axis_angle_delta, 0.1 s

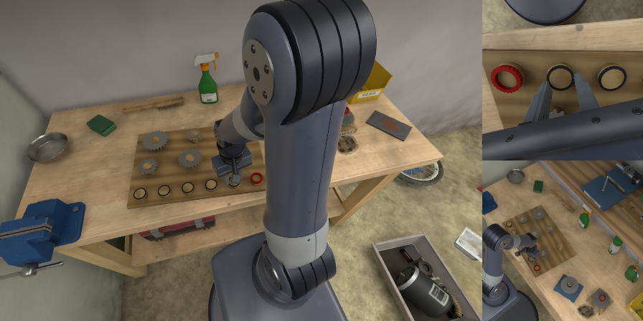R 365 47 49, 1 0 -100, -15 99 0, 35. Camera 9 132 668, 55 -17 -82, -30 -95 0

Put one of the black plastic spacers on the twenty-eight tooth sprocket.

position: -0.1 -0.2 -0.3
